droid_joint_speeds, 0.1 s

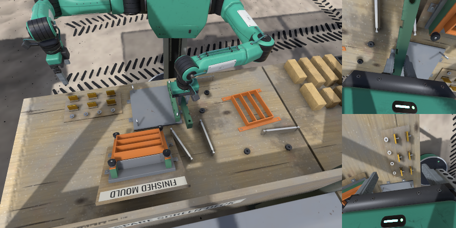R joints 109 72 -90 96 -82 107 -76, 539 -497 278, 0 0 -100, -98 -18 0, 110. L joints 93 15 -83 80 92 -98 -103, 639 11 192, 0 0 -100, 21 -98 0, 22. Torso joints 609. Base. Camera 1188 -58 953, -54 2 -84, 1 100 1

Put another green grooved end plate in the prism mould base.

[-0.08, 0.05, -0.04, 0.07, -0.04, -0.12, 0.01, 0.00, -0.10, -0.42, -0.01, -0.02, -0.13, 0.05, 0.36, 1.00, 0.062, 0.000, 0.000, 0.00]
